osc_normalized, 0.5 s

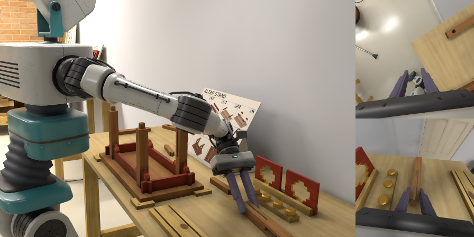R 360 -572 20, -28 -65 -71, -92 39 0, 30. L 310 420 159, 0 0 -100, 77 -64 0, 43. Base. Camera -432 -1102 494, 68 70 -22, 72 -69 1

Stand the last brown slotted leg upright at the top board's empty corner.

[0.000, 0.000, 0.000, 0.000, 0.000, 0.000, 1.00, 0.000, 0.000, 0.000, 0.000, 0.000, 0.000, 0.33, 0.000, 0.000, 0.000]
